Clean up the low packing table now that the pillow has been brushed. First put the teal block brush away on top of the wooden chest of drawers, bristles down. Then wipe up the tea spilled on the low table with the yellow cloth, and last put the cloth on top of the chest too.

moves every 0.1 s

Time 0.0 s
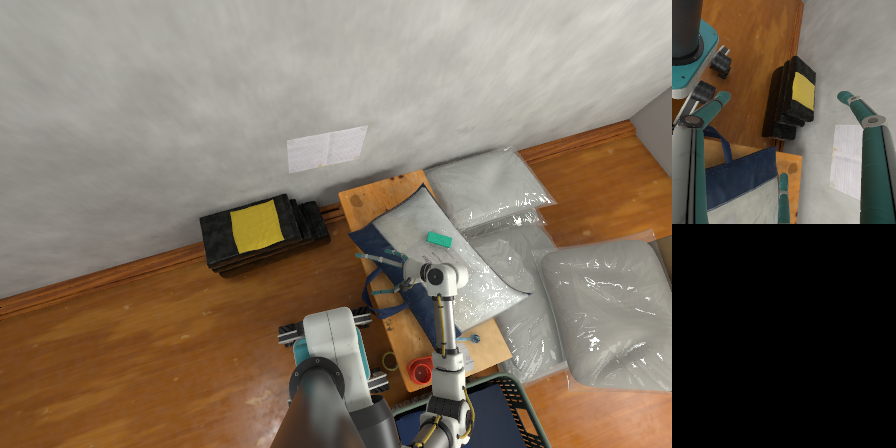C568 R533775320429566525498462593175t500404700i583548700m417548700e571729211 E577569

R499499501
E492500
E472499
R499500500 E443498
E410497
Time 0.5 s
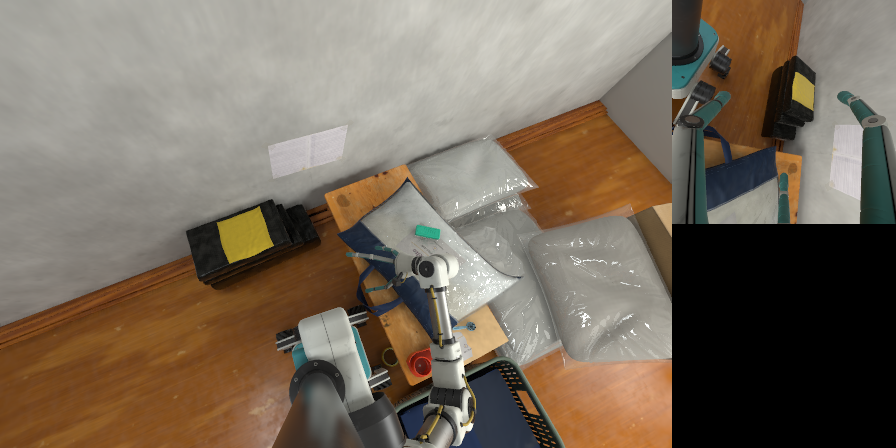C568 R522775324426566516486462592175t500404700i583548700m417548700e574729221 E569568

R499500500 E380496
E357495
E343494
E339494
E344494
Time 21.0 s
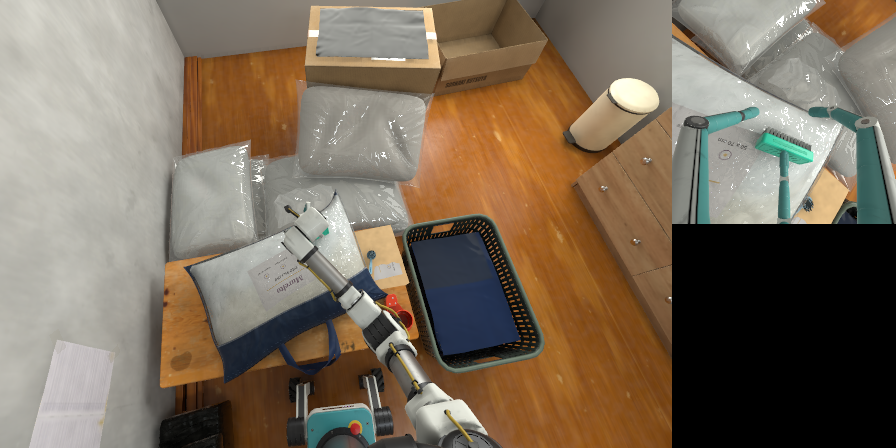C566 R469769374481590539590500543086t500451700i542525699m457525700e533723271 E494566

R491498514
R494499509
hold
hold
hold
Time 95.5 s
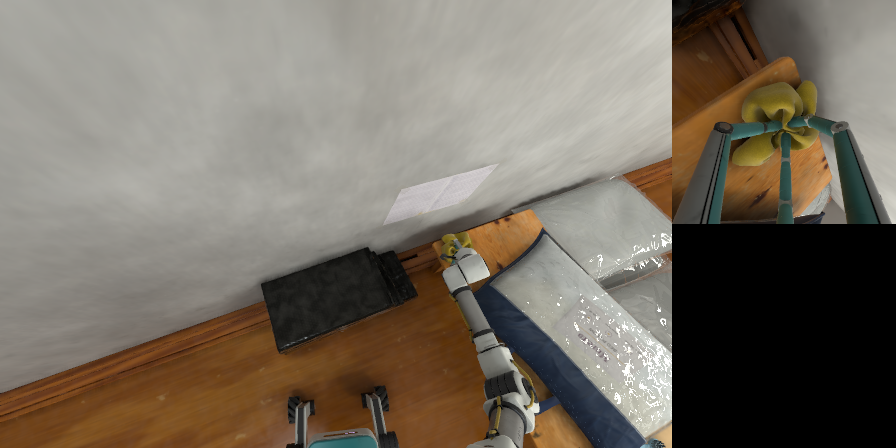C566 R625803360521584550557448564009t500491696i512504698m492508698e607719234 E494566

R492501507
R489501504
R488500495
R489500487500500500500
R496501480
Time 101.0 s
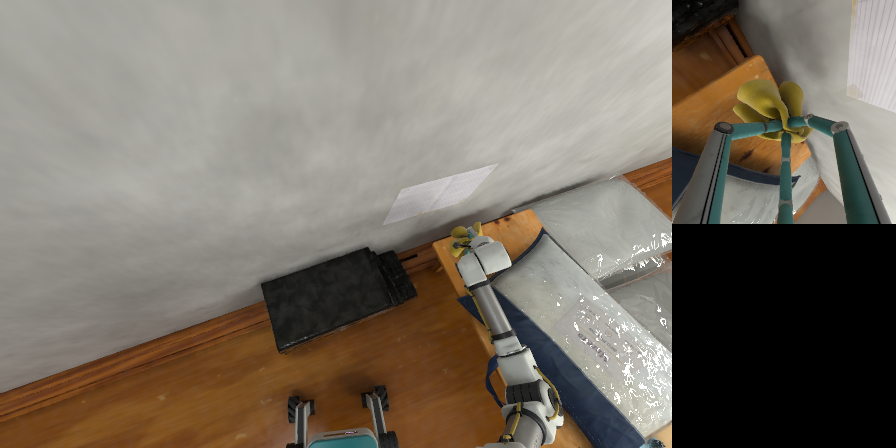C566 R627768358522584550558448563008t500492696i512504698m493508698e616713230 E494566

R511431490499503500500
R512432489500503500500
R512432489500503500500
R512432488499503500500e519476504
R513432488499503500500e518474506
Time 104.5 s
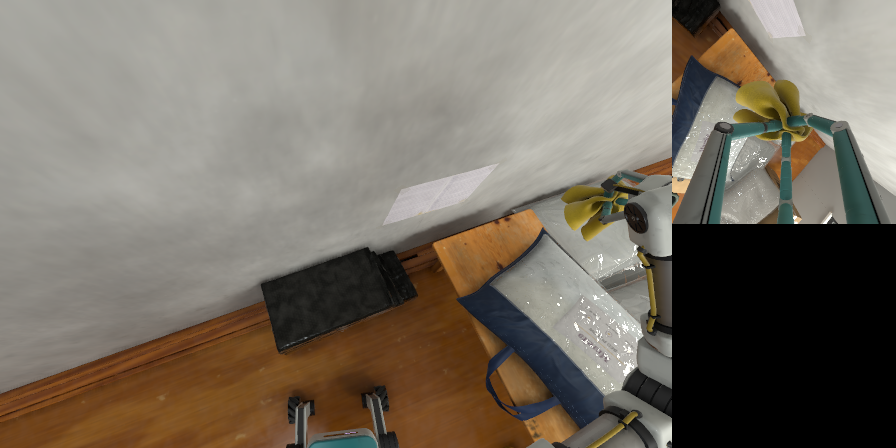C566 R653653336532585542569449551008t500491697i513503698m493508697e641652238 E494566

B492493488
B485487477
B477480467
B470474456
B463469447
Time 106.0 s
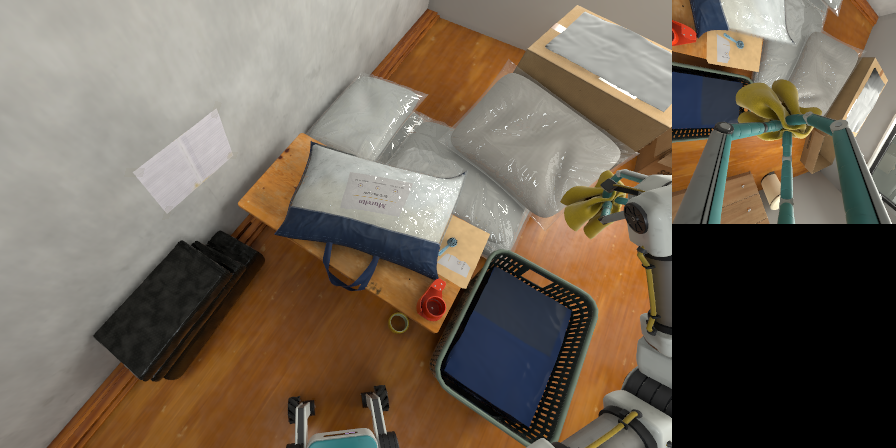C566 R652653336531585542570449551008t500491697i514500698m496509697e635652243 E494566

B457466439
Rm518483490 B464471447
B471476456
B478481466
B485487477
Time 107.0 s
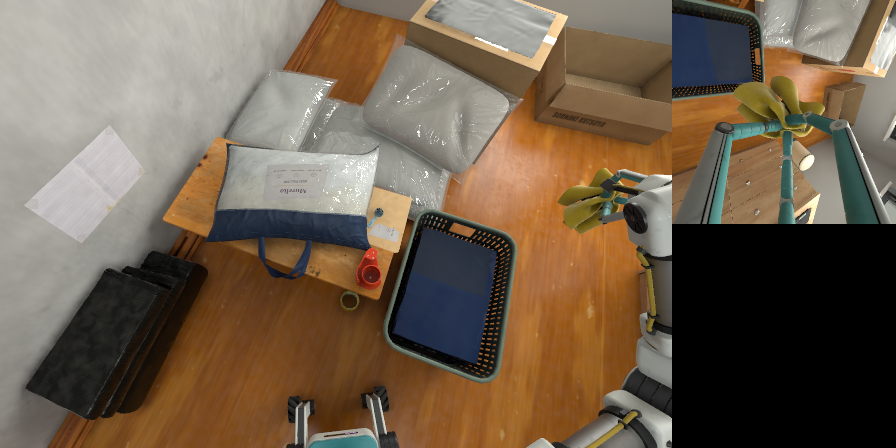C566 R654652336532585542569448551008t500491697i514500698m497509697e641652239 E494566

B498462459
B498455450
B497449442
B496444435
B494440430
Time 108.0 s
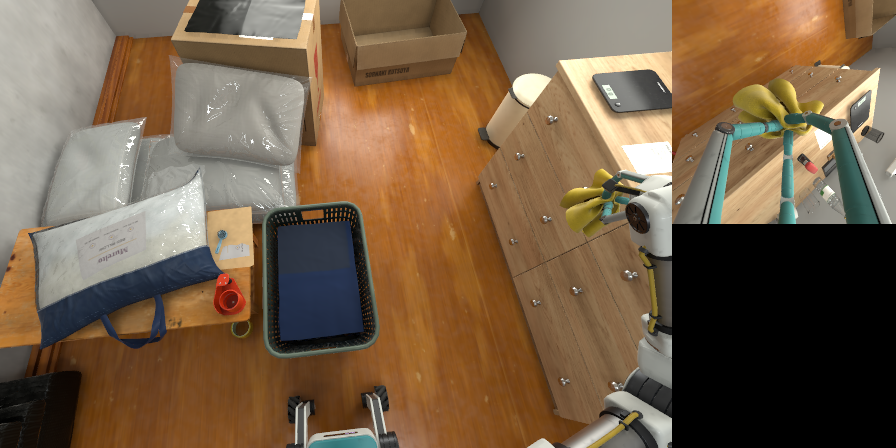C566 R653653336531585542570449551008t500492697i515498698m498509697e636652240 E494566

B495440431
Rm517482490 B495445436
B496451443
B497458451
Rt500517493 B498465460
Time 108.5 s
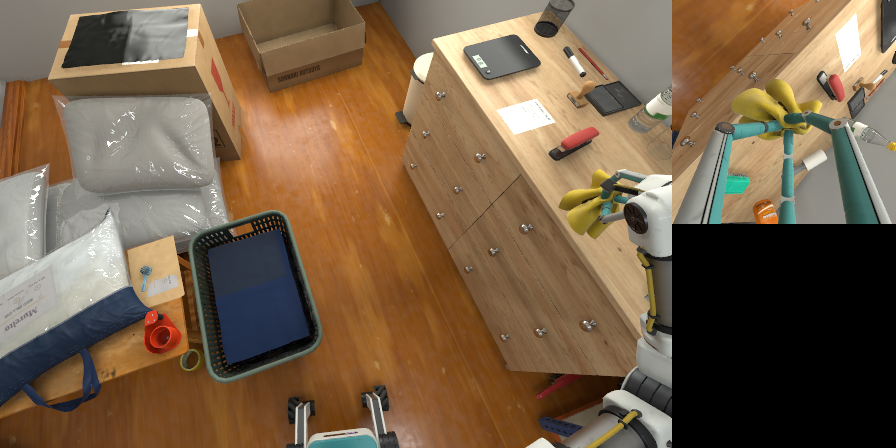C566 R651653336531585542570449551008t500492697i515497697m499509697e636652239 E494566

R496497499 B498474469
B499483479
B500492490
hold
hold
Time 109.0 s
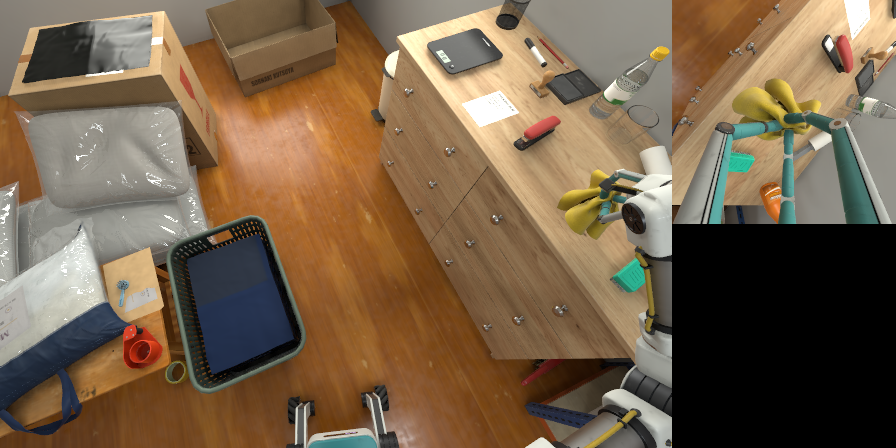C566 R651653336531585542569449551008t500492697i515497697m499509697e639652238 E494566

hold
hold
hold
R501499499
hold
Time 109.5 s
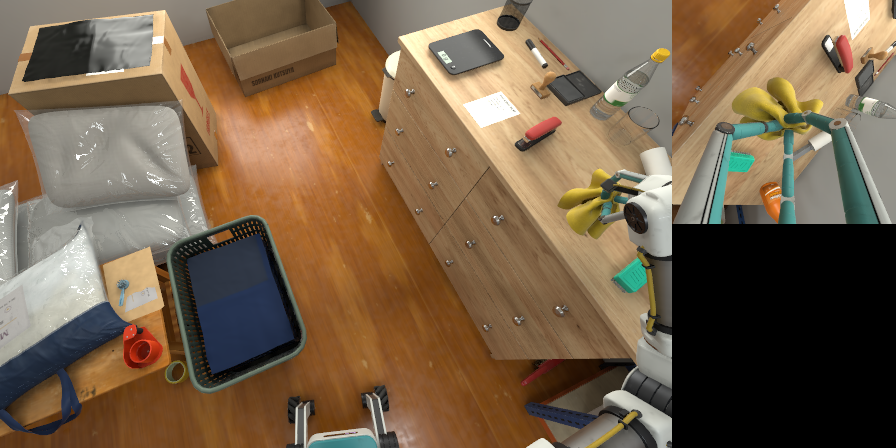C566 R652653336531585542570449551008t500492697i515497697m499509697e641652238 E494566

hold
hold
hold
hold
hold
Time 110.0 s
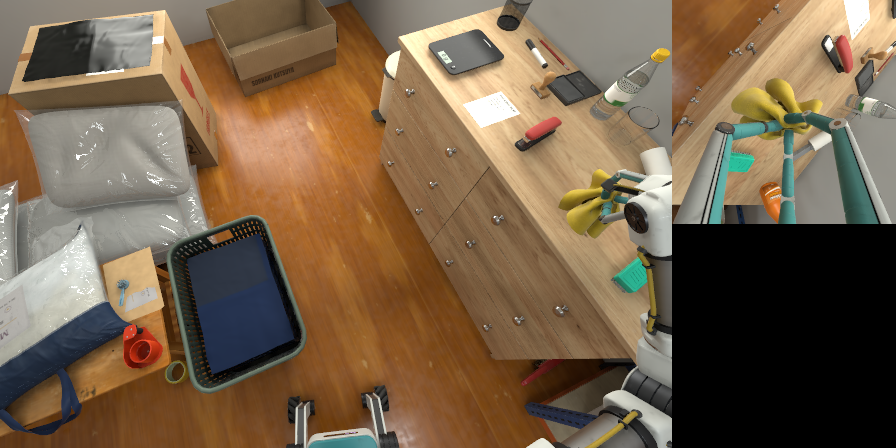C566 R652653336531585542570449551008t500492697i515497697m499509697e641652238 E494566

hold
Rm516482489
hold
hold
hold
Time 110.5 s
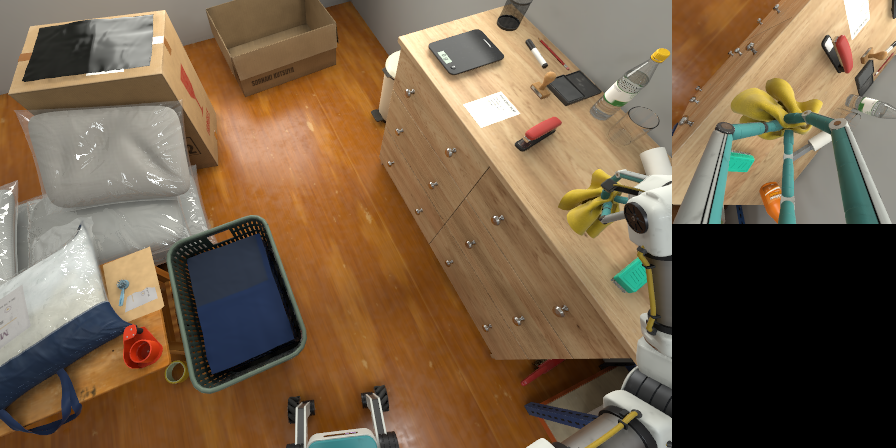C566 R652653336531585542570449551008t500492697i515497697m499509697e641652238 E494566

R506500507501500499500
R514502517502500499500
R526506529503501498500
R533509538503501498500
R537514542504501497500
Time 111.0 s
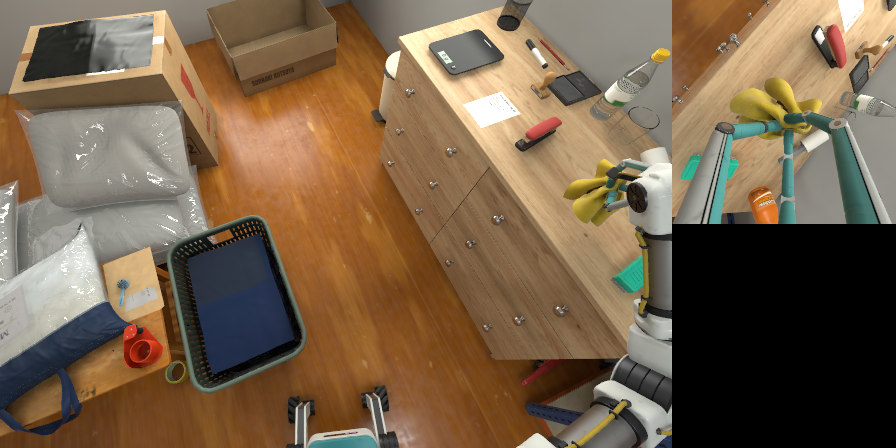C566 R661655346533584544569447549008t500492697i515497697m499509697e639654242 E494566

R537520542504501497500
R532530535504501497500
R525538528
R517543519
R512544512e502513494
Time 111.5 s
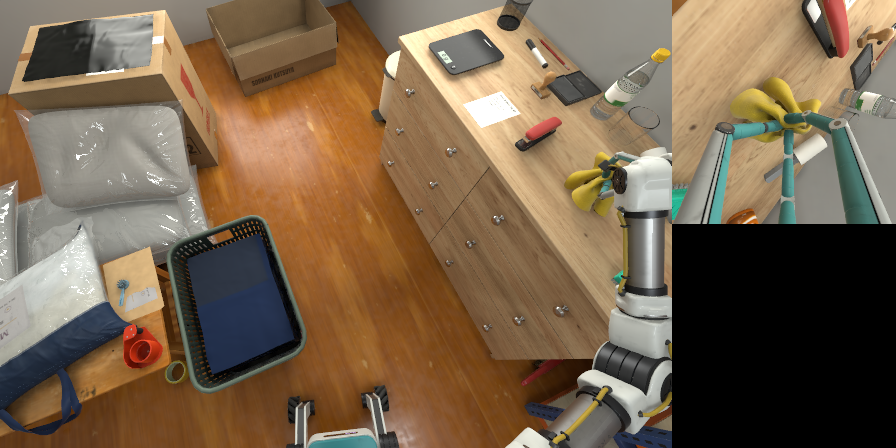C566 R673670360535581547568444547008t500492697i515497697m499509697e635658248 E494566

R507539506
R503533502
R500527501
R499522500
R499514499
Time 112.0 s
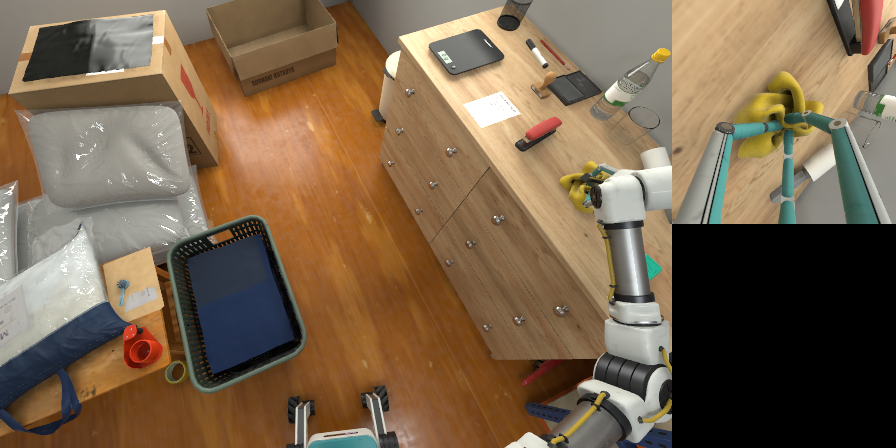C566 R675684361535581547568443546008t500492697i515497697m499509697e637661243 E494566

hold
Ri469493489
hold
hold
Rt500514495i473495491m512484491
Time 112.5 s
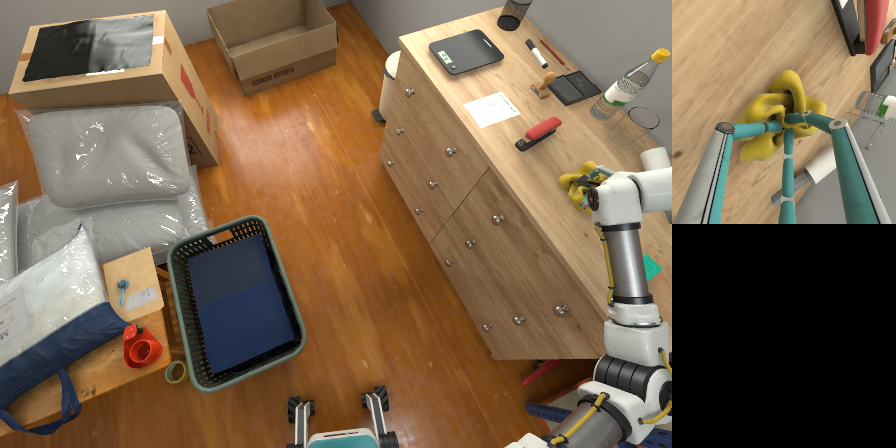C566 R675685361535581547568443546008t500492697i515497697m499509697e637662243 E494566

Rt500499499i488504497m497493497
Rt500483502i506515501m480503502
Rt500477503i512518502m474506503
Rt500477503i514518502m475508503
Rt500481502i510508501m486506501
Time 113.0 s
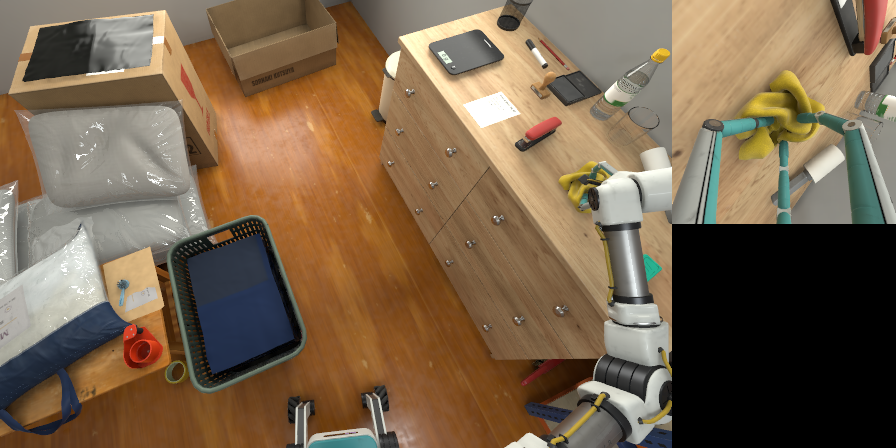C566 R675684362535581547568443546046t500475698i527516699m472515700e637662243 E494566

Rt500484501i503502500m497502500
Rt500485501i500499500m502500500
R496498497t500480501i504501500m498502500
R493491492t500473501i509504500m492505500
R490482487t500466500i513507500m487507500
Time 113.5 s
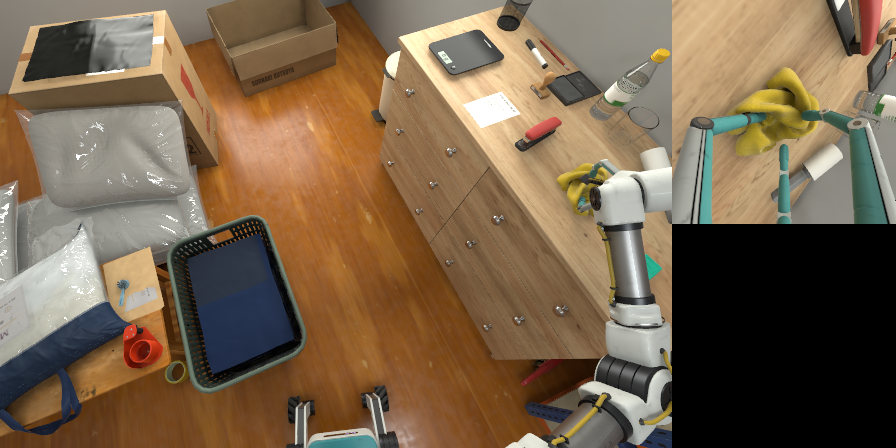C566 R674682360535581547568443546067t500458698i534519699m466520700e637662243 E494566

R487476483t500467500i513507500m487507500
R485469480499500501500i508505500m492505500
R482463476498500501500
R480455473498500502500t500501501
R478451471t500514501
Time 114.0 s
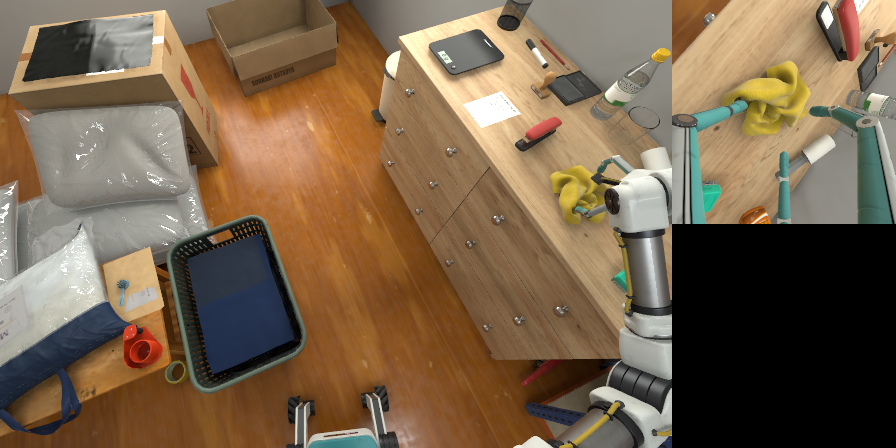C566 R667668351534582546569445547100t500432699i544525699m456526700e639658240 E494566

R479453472498500502500t500517501e500487502
R481457474t500513500
R484465478498500501500
R488474483498500501500
R492483489
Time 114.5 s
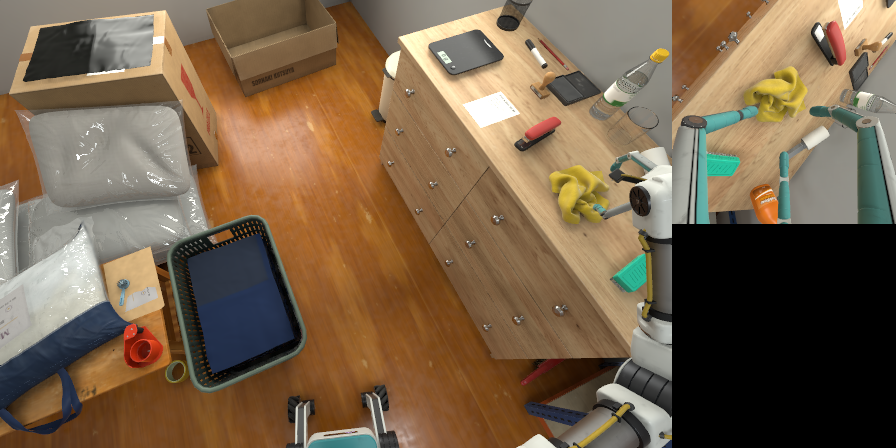C566 R660654343533584544570447548089t500448699i544525699m456526700e639653241 E494566

R495490494
hold
hold
hold
hold
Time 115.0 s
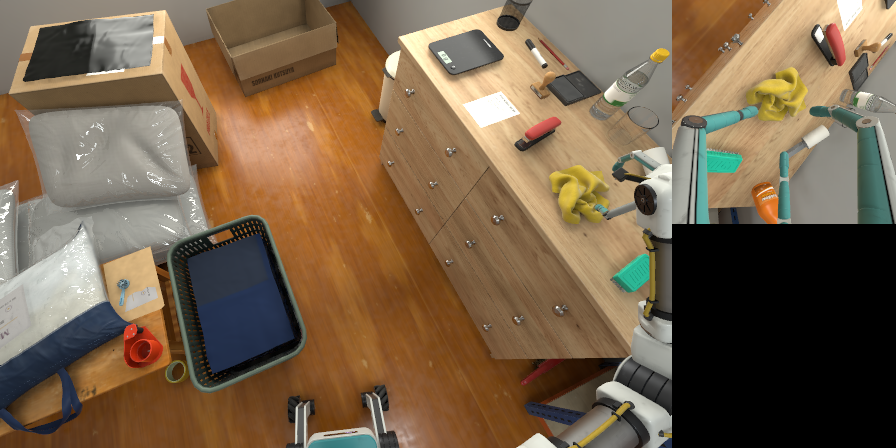C566 R660652342532584544570448549089t500448699i544525699m456526700e639653242 E494566

hold
hold
hold
hold
hold
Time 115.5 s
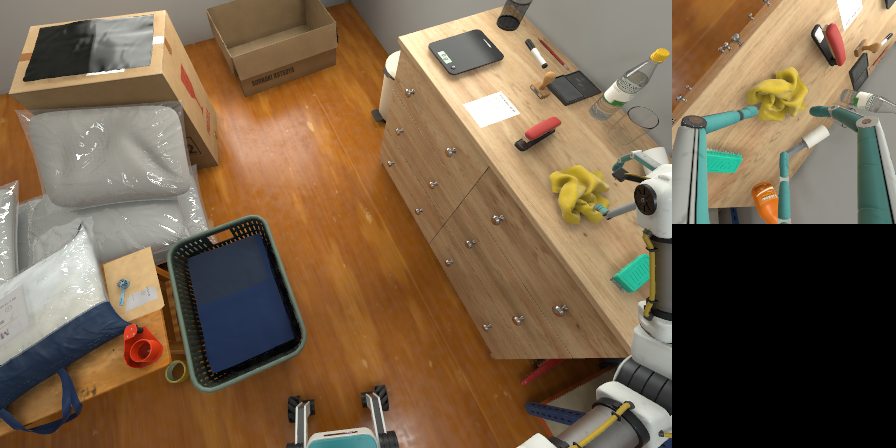C566 R660652342532584544570448549089t500448699i544525699m456526700e639653242 E494566

R499498498
hold
hold
hold
hold
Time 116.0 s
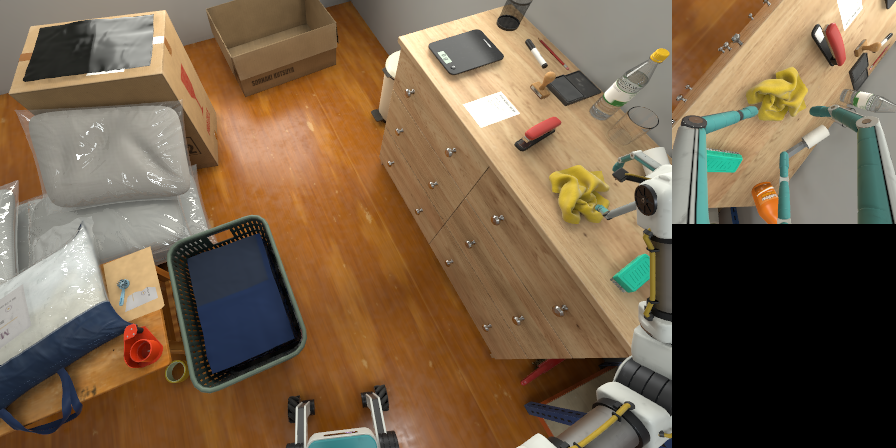C566 R660652342532584544570448549089t500448699i544525699m456526700e639653242 E494566

hold
hold
hold
hold
hold
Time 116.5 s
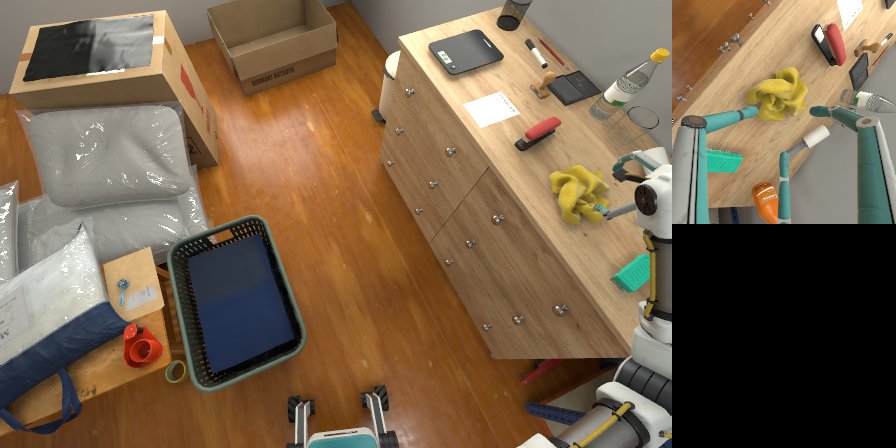C566 R660652342533584544570448549089t500448699i544525699m456526700e639653242 E494566

done
